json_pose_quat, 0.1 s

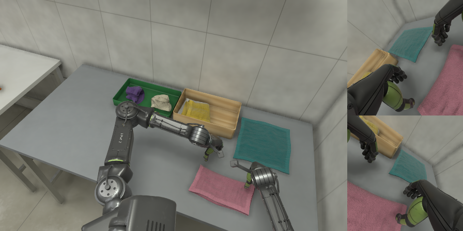R 564 102 70, -5 2 -100, 86 51 -3, 57, tips 15 11 124, 21 83 125, 4 83 126, -13 83 122, -28 86 109. L 496 277 69, -4 -4 -100, -98 -20 5, 57, tips 15 -11 124, 21 -83 125, 4 -83 125, -12 -83 122, -28 -86 109. Base. Camera 41 -132 972, 34 58 -74, 88 -48 3
{"right": {"position": [0.564, 0.102, 0.070], "rotation": [0.029, -0.494, -0.869, 0.003], "gripper": 0.057, "thumb": [0.015, 0.011, 0.124], "index": [0.021, 0.083, 0.125], "middle": [0.004, 0.083, 0.126], "ring": [-0.013, 0.083, 0.122], "little": [-0.028, 0.086, 0.109]}, "left": {"position": [0.496, 0.277, 0.069], "rotation": [0.031, 0.776, -0.630, -0.003], "gripper": 0.057, "thumb": [0.015, -0.011, 0.124], "index": [0.021, -0.083, 0.125], "middle": [0.004, -0.083, 0.125], "ring": [-0.012, -0.083, 0.122], "little": [-0.028, -0.086, 0.109]}, "base": [0.000, 0.000, 0.000]}

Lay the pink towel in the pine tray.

{"right": {"position": [0.546, 0.099, 0.071], "rotation": [0.036, -0.534, -0.844, -0.004], "thumb": [0.015, 0.011, 0.125], "ring": [-0.013, 0.084, 0.122]}, "left": {"position": [0.501, 0.270, 0.069], "rotation": [0.036, 0.730, -0.683, 0.003], "middle": [0.004, -0.082, 0.125]}}
